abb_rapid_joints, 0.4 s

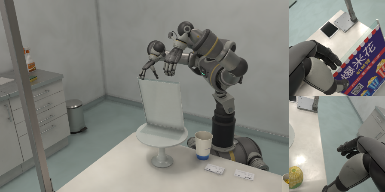R joints 115 21 -69 104 -107 88 -103, 579 69 376, -9 25 -96, 98 18 -5, 81, tips 13 -10 103, 18 89 104, 3 90 105, -11 90 102, -24 88 86. L joints -13 119 67 78 96 -102 53, 559 424 531, -6 -26 -96, -78 -59 20, 28, tips 13 -19 104, 17 -60 105, 4 -60 105, -10 -60 102, -23 -62 92. Torso joints 206. Camera 919 1627 930, -18 -91 -38, -98 20 -4
T_ROB_R: MoveAbsJ [114.6,20.8,-69.4,103.7,-107.2,87.9,-103.1], vmax, fine, tool0;
T_ROB_R: g_MoveTo 80.6;
T_ROB_R: Set_thumb [12.6,-10.4,103.3];
T_ROB_R: Set_index [17.7,89.0,104.3];
T_ROB_R: Set_middle [3.3,89.6,105.3];
T_ROB_R: Set_ring [-10.5,89.9,102.2];
T_ROB_R: Set_little [-23.7,87.8,85.8];
T_ROB_L: MoveAbsJ [-13.0,118.9,66.6,78.2,95.9,-102.2,52.5], vmax, fine, tool0;
T_ROB_L: g_MoveTo 28.1;
T_ROB_L: Set_thumb [13.1,-19.2,104.0];
T_ROB_L: Set_index [17.2,-59.9,105.5];
T_ROB_L: Set_middle [3.6,-60.0,105.1];
T_ROB_L: Set_ring [-10.4,-59.9,101.8];
T_ROB_L: Set_little [-23.0,-61.6,91.6];
Set_torso [206.0];

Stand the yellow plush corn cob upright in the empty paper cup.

T_ROB_R: MoveAbsJ [99.9,21.2,-70.0,104.4,-112.6,69.2,-106.7], vmax, fine, tool0;
T_ROB_L: MoveAbsJ [-0.9,111.2,64.4,91.2,95.8,-109.5,56.4], vmax, fine, tool0;
T_ROB_L: g_MoveTo 28.3;
T_ROB_L: Set_thumb [13.1,-19.3,104.0];
T_ROB_L: Set_index [17.5,-59.7,105.2];
T_ROB_L: Set_ring [-10.4,-59.1,101.8];
T_ROB_L: Set_little [-22.6,-62.0,91.2];
